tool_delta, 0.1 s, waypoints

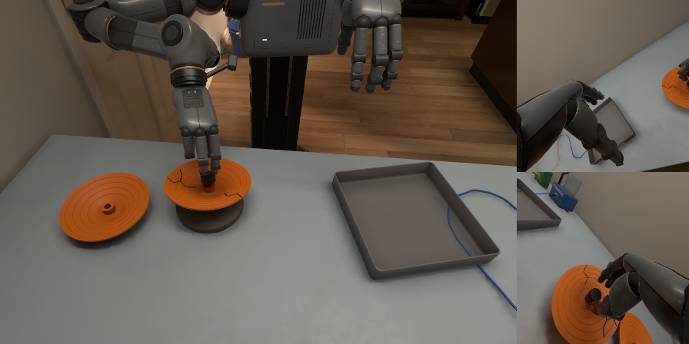R -95 409 418, -1 98 -20, 24 -19 -95, 38, tips 16 20 124, 26 74 125, 6 74 125, -13 40 67. L 156 242 471, 0 100 0, -9 0 100, 96, tips 17 13 122, 29 -106 123, 6 -107 125, -18 -107 121. Base. Camera 517, 0 73 69, 100 0 0

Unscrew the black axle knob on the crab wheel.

R497502508500500500499t501499500i500500500m500500500r500501500 L500500500 B500500500
